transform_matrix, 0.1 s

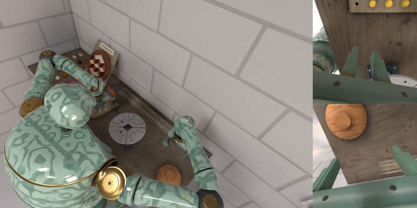R 409 -320 192, 0 0 -100, 13 99 0, 99. L 361 181 136, 0 0 -100, 89 -46 0, 24. Base. Camera -29 -420 992, 58 33 -75, 59 -80 10
right matrix: -0.992 0.126 -0.002 0.409 0.126 0.992 0.002 -0.320 0.002 0.002 -1.000 0.192; gripper: 0.099
left matrix: 0.455 0.890 0.000 0.361 0.890 -0.455 0.000 0.181 0.000 0.000 -1.000 0.136; gripper: 0.024
base: 0.000 0.000 0.000

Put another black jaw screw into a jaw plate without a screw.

right matrix: -0.992 0.126 -0.002 0.409 0.126 0.992 0.001 -0.320 0.002 0.001 -1.000 0.192
left matrix: 0.158 0.987 -0.001 0.368 0.987 -0.158 0.000 0.232 0.000 -0.001 -1.000 0.118
